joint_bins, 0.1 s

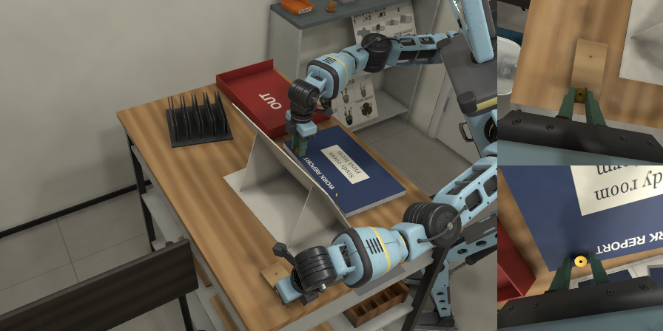R joints 125 -9 -101 43 -80 84 -160, 615 47 42, 0 0 -100, -52 85 0, 33. L joints 101 45 -26 29 60 -95 99, 615 580 27, 19 -29 -94, -81 -58 1, 20. Torso joints 334. Base. Camera 645 1238 1020, 8 -74 -66, -99 -11 0

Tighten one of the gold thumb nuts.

128 128 128 128 128 128 128 77 128 128 128 128 128 128 128 0 128 128 128 128
